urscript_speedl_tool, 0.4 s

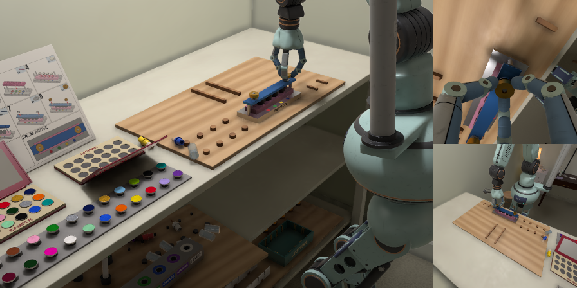R 204 689 1624, 0 100 0, 70 0 -71, 21, tips 0 -19 145, 16 9 145, -17 9 145. Base. Camera 779, -1 50 87, 100 1 0

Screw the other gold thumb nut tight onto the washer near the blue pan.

speedl(in_tool([0.001, 0.000, 0.001, 0.00, 0.00, -0.67]), a=5)
rq_move(208)
set_thumb([0.000, -0.031, 0.010])
set_index([0.033, 0.016, 0.014])
set_middle([-0.035, 0.022, 0.016])
set_base([0.000, 0.000, 0.000])
